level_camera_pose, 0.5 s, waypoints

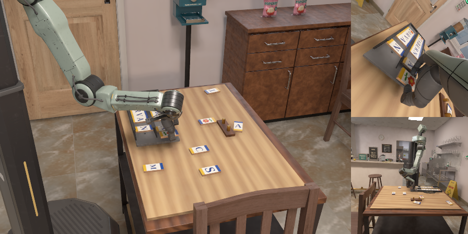R -12 895 1324, 17 98 8, -25 -3 97, 19, tips 22 30 129, 23 81 130, 8 54 76, -14 52 68. Base. Camera 944, 1 52 85, 100 -1 0
R497724581517598508475497597019t500500500i500500500m500500500r500500500 B500500500

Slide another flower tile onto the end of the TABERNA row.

R497725581516599507475497597003t500502499i501496499m500500502r500499501
